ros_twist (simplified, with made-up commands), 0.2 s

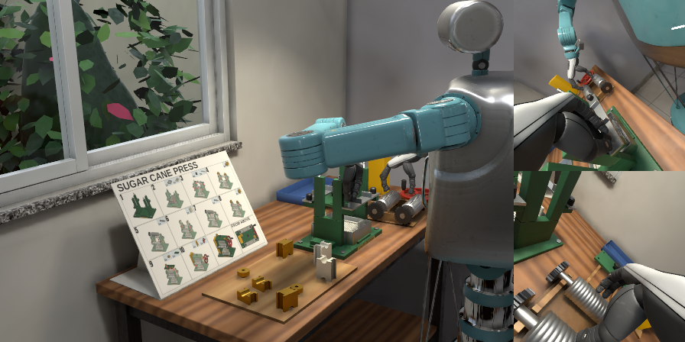R 373 -276 93, -1 0 -100, 100 8 -1, 66, tips 15 6 124, 21 87 125, 4 88 125. L 362 77 167, 5 0 -100, -1 100 0, 9, tips 15 -35 124, 21 -59 126, 4 -60 125. Base. Camera -343 1433 647, 58 -77 -26, -80 -60 -2

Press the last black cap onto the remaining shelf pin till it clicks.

right_twist: {linear: {x: 0.000, y: 0.000, z: 0.000}, angular: {x: 0.00, y: 0.00, z: 0.00}}
right_gripper: {position: 0.066}
right_thumb: {thumb_x: 0.000, thumb_y: 0.000, thumb_z: 0.000}
right_index: {index_x: 0.000, index_y: 0.000, index_z: 0.000}
right_middle: {middle_x: 0.000, middle_y: 0.000, middle_z: 0.000}
left_twist: {linear: {x: 0.002, y: 0.001, z: -0.022}, angular: {x: 0.00, y: 0.00, z: 0.00}}
left_gripper: {position: 0.000}
left_thumb: {thumb_x: 0.000, thumb_y: 0.000, thumb_z: 0.000}
left_index: {index_x: 0.000, index_y: 0.000, index_z: 0.000}
left_middle: {middle_x: 0.000, middle_y: 0.000, middle_z: 0.000}
cmd_vel: {linear: {x: 0.000, y: 0.000}, angular: {z: 0.00}}
